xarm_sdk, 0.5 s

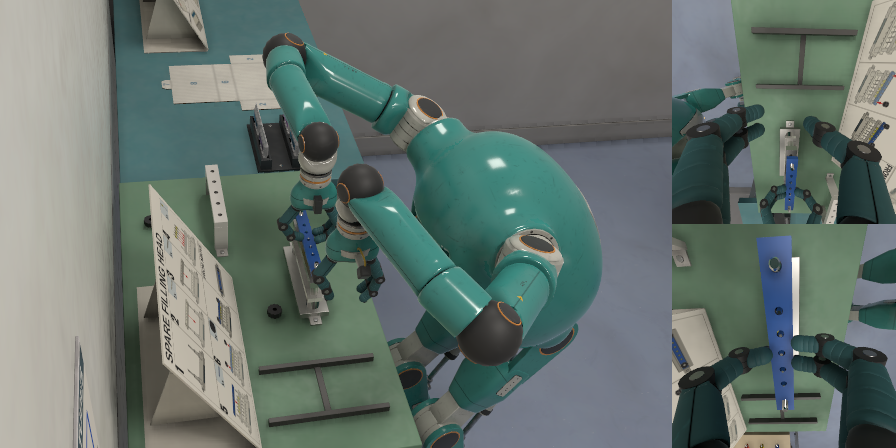R 393 -58 118, 2 2 -100, -99 14 -2, 17, tips 0 -20 130, 12 15 131, -12 15 131. L 407 164 193, 0 0 -100, 98 -17 0, 42, tips 0 30 146, 12 -29 147, -12 -29 147. Base. Camera 856 1053 1202, -32 -69 -65, -93 35 8
right.set_servo_cartesian([393.0, -58.0, 118.5, -179.1, 1.5, -98.1])
right.set_gripper_position(118)
right.move_thumb(0.0, -19.9, 130.2)
right.move_index(11.5, 14.7, 130.6)
right.move_middle(-11.5, 14.6, 131.0)
left.set_servo_cartesian([407.3, 163.9, 193.2, -179.9, 0.1, 80.0])
left.set_gripper_position(285)
left.move_thumb(0.0, 30.2, 145.8)
left.move_index(11.5, -29.1, 146.7)
left.move_middle(-11.5, -29.2, 146.7)
base.move(0.0, 0.0, 0.0)

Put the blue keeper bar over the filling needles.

right.set_servo_cartesian([392.7, -58.1, 115.7, -179.1, 1.5, -98.1])
right.set_gripper_position(232)
right.move_thumb(0.0, -34.9, 144.2)
right.move_index(11.5, 34.7, 145.6)
right.move_middle(-11.5, 34.6, 146.0)
left.set_servo_cartesian([407.2, 163.8, 193.3, -179.9, 0.1, 80.0])
left.set_gripper_position(283)
left.move_thumb(0.0, 30.1, 145.8)
left.move_index(11.5, -29.2, 146.7)
left.move_middle(-11.5, -29.3, 146.7)
base.move(-0.2, 0.0, 0.0)
